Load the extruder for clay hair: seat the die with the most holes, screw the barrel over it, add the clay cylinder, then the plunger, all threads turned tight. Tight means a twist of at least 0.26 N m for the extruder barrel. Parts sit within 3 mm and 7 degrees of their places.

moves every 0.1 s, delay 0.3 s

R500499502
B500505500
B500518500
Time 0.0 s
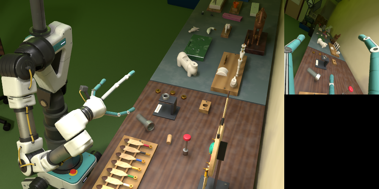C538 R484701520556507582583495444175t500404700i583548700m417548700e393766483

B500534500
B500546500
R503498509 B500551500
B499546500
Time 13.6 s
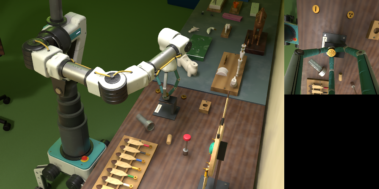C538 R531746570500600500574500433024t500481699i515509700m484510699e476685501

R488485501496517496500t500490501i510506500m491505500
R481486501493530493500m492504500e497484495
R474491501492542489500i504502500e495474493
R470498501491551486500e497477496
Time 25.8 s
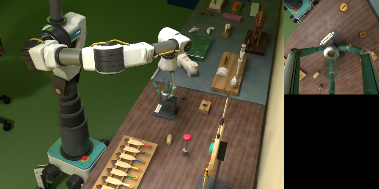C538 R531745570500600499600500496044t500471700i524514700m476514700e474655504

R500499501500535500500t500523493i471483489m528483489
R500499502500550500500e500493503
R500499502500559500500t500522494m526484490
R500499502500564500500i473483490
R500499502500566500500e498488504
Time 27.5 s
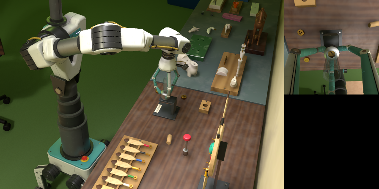C538 R531745570499600500415499448040t500474698i523513699m478514699e472640512

R500499501499565500500e501500502
R500499501499566500500e501501501
R500499501499566500500i471485489e500502498
R500499501499566500500
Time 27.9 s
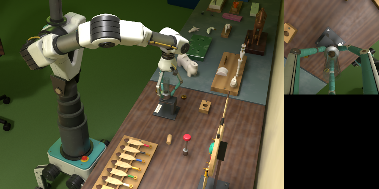C538 R531745570500600500403500526040t500474698i524513699m478514699e471635515

R500499501500565500500e500500500
R500499501499563500500e500501499
R500499501499558500500e501505496
R500499501499548500500t500513497i482489494m517489494
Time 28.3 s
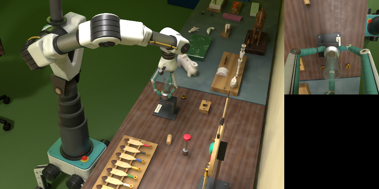C538 R531745570499600500452500588040t500474698i523513699m478514699e471634516

R500499501500531500500t500503499i496497499m504497499
R499499501500511500500t500499500i501500500m499500500
R499499501500487500500t500499500i501501500m499501500
R499499501500467500500t500499500i501501500m498501500
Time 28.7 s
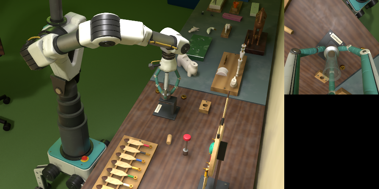C538 R531745570499600500521500598040t500474698i523514699m478514699e471634516

R500499501500450500500t500498500i501501500m498501500
R500499501500441500500t500496500i503501500m497502500
R500499502500437500500t500497500m498501500
R499499501500436500500t500499500i502501500m497501500
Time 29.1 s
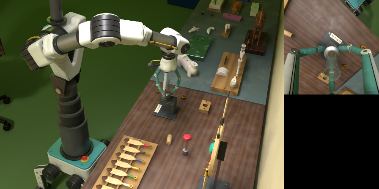C538 R531745570499600500516500599045t500471699i525515699m476515699e471635515

R499499501500435500500t500500501i501501500
R499499501500435500500t500499501i501500500m498501500e503515492
R500499502500435500500i501500500
R499499502500435500500t500499500m499500500
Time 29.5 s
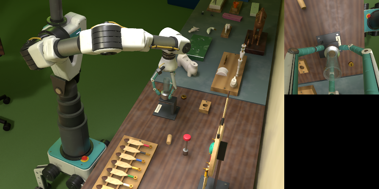C538 R531745570499600500445500583051t500468699i528516699m473516699e472642511

R499500501500435500500t500499500
R500499501500436500500
R500499501501436500500
R499499502501435500500e501514493
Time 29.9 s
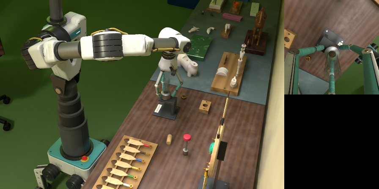C538 R531745570499600500402499518054t500467699i529517699m472517699e473647508

R499499501500435500500
R500499501500435500500
R500499501500435500500
R500499502500435500500
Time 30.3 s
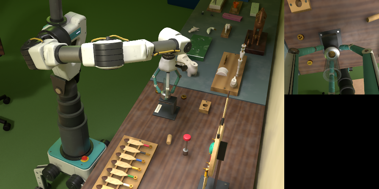C538 R531745570499600500413499451054t500467699i529517699m471517699e474652505

R500499501500435500500e502510498
R499499502500436500500
R499499501500436500500
R499499501501435500500
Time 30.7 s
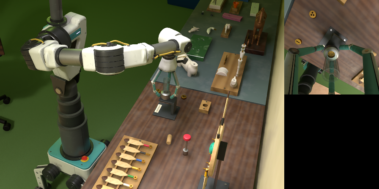C538 R531745570500600500484500401054t500466699i529517699m471517699e474657503

R499499501500435500500
R500499501500435500500e501509498
R500499502500435500500
R500499501500437501500t500504500i497498500m503498500
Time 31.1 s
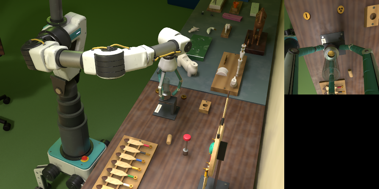C538 R531745570500600500559500419054t500466699i529517699m471517699e475660502

R499499501500443501500t500505500i496498500m504498500
R500499501500454500500t500505500i496498500m504498500
R499499502500470500500t500505500i496498500m504498500
R499499501500485500500t500499500i496498500m504498500
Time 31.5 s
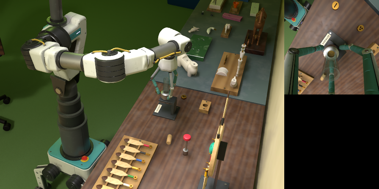C538 R531745570500600500599500486053t500467699i528516699m472516699e475663502

R500499501t500499500i496497500m504498500
Rt500507498i494496498m506496498
Rt500516496i483490495m516490495
Rt500524493i473484490m526485490
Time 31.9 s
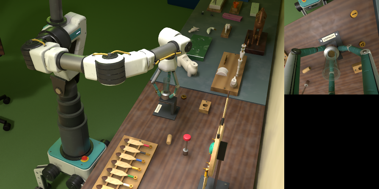C538 R531745570499600500596501529044t500471700i524515700m476514699e475665501

Rt500523493i472483489m527484489
R500499501500504500500
R500499501499518500500e500494502
R500499501499534500500
R499499502499549500500i472485489m526484490
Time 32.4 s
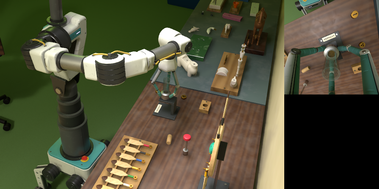C538 R531745570499600500596501530040t500473699i522514699m478513699e475665501

R500499501500558499500
R500499501500563499500
R500499501500564500500
R500499502499565500500e499492502
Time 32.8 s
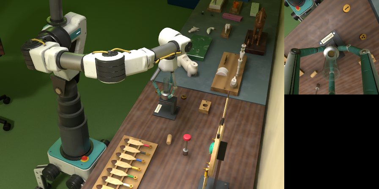C538 R531745570499600500600501495040t500473699i523513699m478513699e475663502

R500499502499565500500
R500499502499565500500
R500499501500564500500e499489503
R500499501500564499500
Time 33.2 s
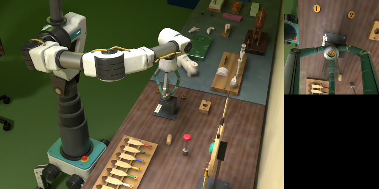C538 R531745570499600500568501427040t500473699i522513699m478513699e475661502

R500499501499565499500
R500499502499565500500
R500499502500565500500
R500499501500564500500
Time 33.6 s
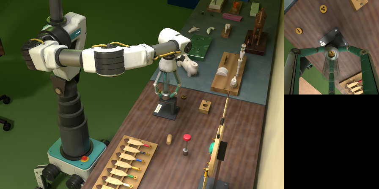C538 R531745570499600500496500400040t500473698i522514699m477513699e474657503

R500499501499564500500e499488506
R500499501499564500500
R500499501499565500500
R500499501499565499500
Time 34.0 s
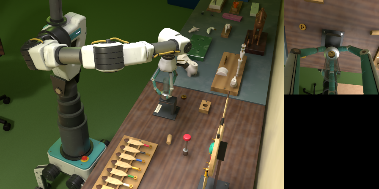C538 R531746570499600500426500433040t500474698i522514699m477514699e474653504

R500499501499565500500e497485506
R500499501499564500500
R500499501500564500500
R500499501500565499500i473484490m528484489
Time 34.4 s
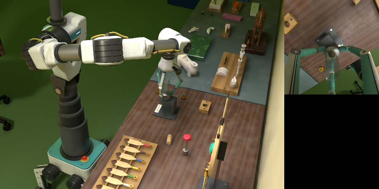C538 R531746570499600500400499496040t500474698i522514699m478514699e473649507

R500499501499565500500
R500499501499565500500e498483512
R500499501499562500500
R499499501500557500500
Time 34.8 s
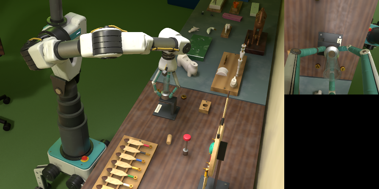C538 R531746570499600500427499568040t500474698i522514699m478514699e472643510

R499499501500547500500t500513497i481490494m518489494
R500499501500530500500t500503499i496498499m504497499
R500499502499510500500t500499500i501500500m499500500
R499499502500487500500t500499500i501501500m499501500
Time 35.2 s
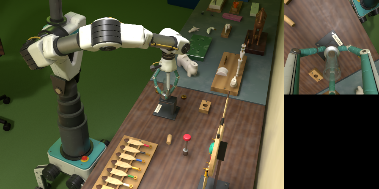C538 R531746570499600500505500600040t500474698i523514699m479515699e472637514

R499499501500467500500t500499500i501501500m498501500
R499499501500451500500t500499500i502501500m498502500
R500499501500441500500t500497500i503501500m497502500
R500499502500437500500t500498500
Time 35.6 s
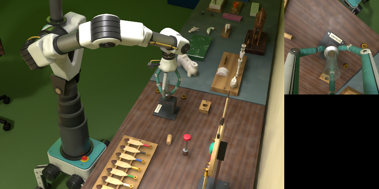C538 R531746570499600500528500596043t500472698i525514699m477515699e471636515

R500499501500436500500t500498500i502501500m497501500
R499499501500435500500t500498500i502501500m497500500e502516490
R499499501500435500500t500498501
R499499501500435500500
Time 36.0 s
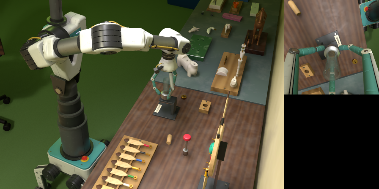C538 R531746570499600500460500592050t500469699i527516699m474517699e472641511

R500499501500435500500
R500499502500435500500e502514493
R499499502500435500500t500499500
R499499501500435500500
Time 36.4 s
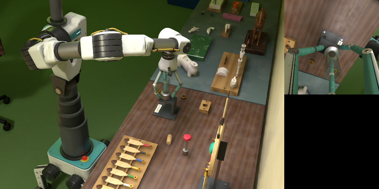C538 R531746570499600500406500535054t500467699i529517699m471517699e473647508

R499500501500435500500
R500500501500436500500
R500499501500436500500e502513496
R500498502500435500500
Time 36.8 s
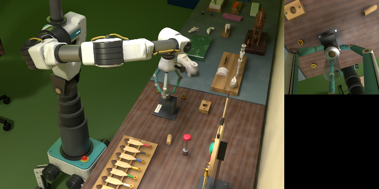C538 R531745570500600500406500467055t500466700i529517699m471517699e474651505

R499499501500435501500
R499499502500435500500
R500499501500435500500e502510498
R500499502501435500500
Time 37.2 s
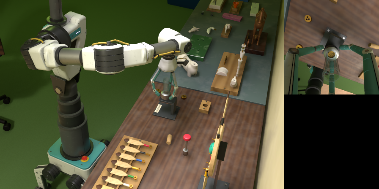C538 R531745570500600500467500406055t500466700i529517699m471517699e474656504

R500499501500435500500
R500499501500436500500
R499499501500436500500e501509498
R499499501500435501500
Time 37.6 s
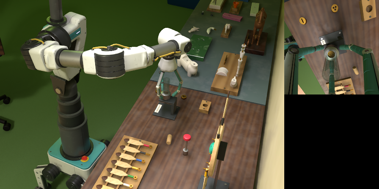C538 R531746570500600500545500411055t500466700i529517699m471517699e475660503

R499499501500437501500t500504500i497498500m502498500
R499499501500443500500t500505500i496497500m503497500
R500499502500453500500t500505500
R499500501500470500500t500505500i496498500m503498500
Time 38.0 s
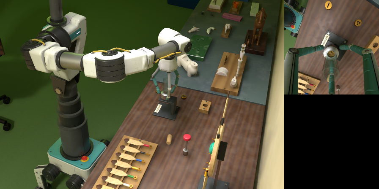C538 R531746570500600500595500469055t500466700i529517699m471517699e475663502

R500499502500485500500t500505500i496498500m504498500e500500500
R500499501t500500499i496498500
Rt500499500i501500500m504498501
Rt500508498i493495498m506497498
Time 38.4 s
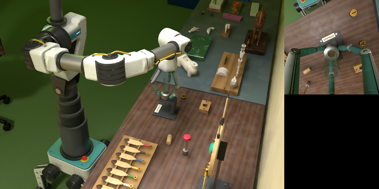C538 R531746570499600500597501525046t500471700i525514699m474515699e475665501

Rt500517496i482489494m516491495
Rt500525493i472483490m525486490
R500499502500504500500t500524493i471483489m526485490
R500499502500518500500i472483489
R500499502500534500500
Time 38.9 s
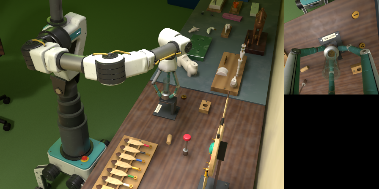C538 R531746570500600500595500532041t500473699i524514699m477513699e475665501

R500499502499550500500
R500499502499559500500i473482489
R500499502499563500500e499491502
R500499501500564499500
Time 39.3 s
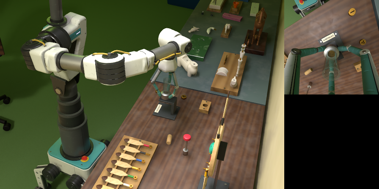C538 R531746570499600500598501520040t500473699i523514699m478513699e475664501

R500499501500565499500
R500499502500565500500
R500499502499565500500
R500499502499565500500e499490503
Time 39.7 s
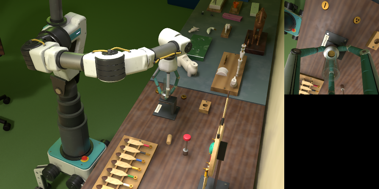C538 R531746570499600500582500443040t500473699i522514699m478512699e475662502

R501499502499565500500
R501499501500565499500
R501499501500565499500i474481490e499489503
R501499501499565500500
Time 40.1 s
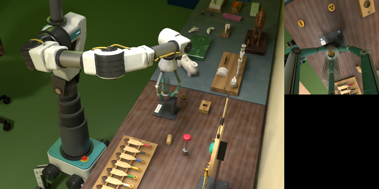C538 R531746570499600500517500401040t500474699i522514699m478513699e475659503

R501499501499565500500
R501499501499565500500
R500499501499565499500e498488504
R500499500499565499500
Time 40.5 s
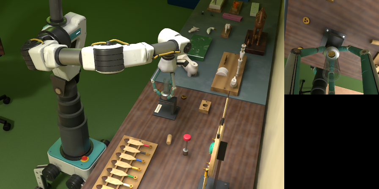C538 R531746570499600500441500419040t500474699i522514699m478513699e474655504

R500499500500565500500
R500499500500565500500e498485507
R500499500500565500500
R500499501499565500500
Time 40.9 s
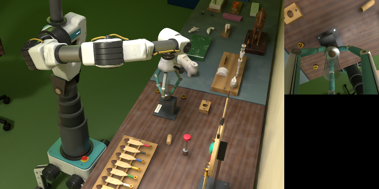C538 R531746570500600500403499475040t500474699i523514699m478513699e474650506

R500499501499565500500
R500499501499565500500
R499499501499565500500t500521494i473480489m525483490
R499499501500563500500
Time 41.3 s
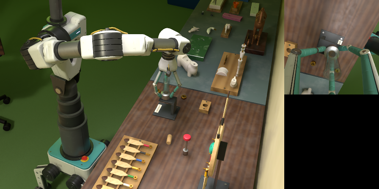C538 R531746570500600500420500560040t500474699i523514699m478514699e473645509

R499499501500557499500
R499499501500546500500t500514496i482487494m516489494e497486510
R499499501499530500500t500503499i496497499m504498499
R499499501500511500500t500499500i501500500m500501500
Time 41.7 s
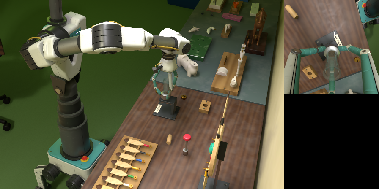C538 R531746570499600500487500599040t500474699i523514699m479513699e472640512

R499499501500487500500t500499500i501501500m499501500
R499499501500467500500t500499500i501501500m499501500
R500499501500450500500t500498500i502501500m498501500
R500499501500441500500t500495500i504502500m496503500
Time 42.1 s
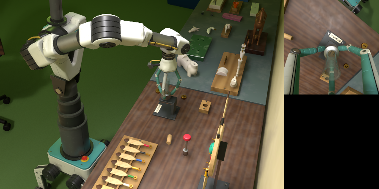C538 R531746570499600500529500596042t500473699i524514700m478514699e471635515

R500499501500437500500m495502500
R500499501500436500500
R499499502500435500500i501500500
R499499502500435500500
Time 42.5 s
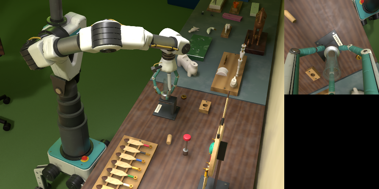C538 R531746570499600500478500598048t500469699i527516700m475515699e472640512

R499499501500435500500
R500499501500435500500e502516492
R500499501500435500500
R500499502500435500500
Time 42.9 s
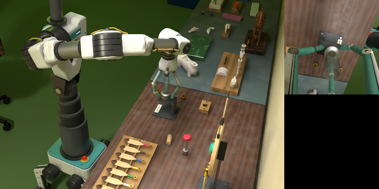C538 R531746570500600500415500553055t500467699i529517700m471517699e473646508

R499499501500436500500e501512495
R499499501500436500500
R499499501500435500500
R500500501500435500500
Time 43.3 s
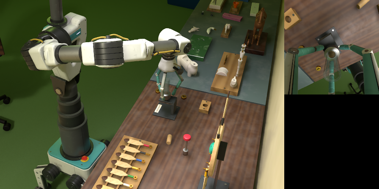C538 R531746570499600500401499486055t500467699i529517700m471517699e474652505

R500500502500435500500
R500499502500435500500e501512496
R499499502500435500500
R499498501500435501500
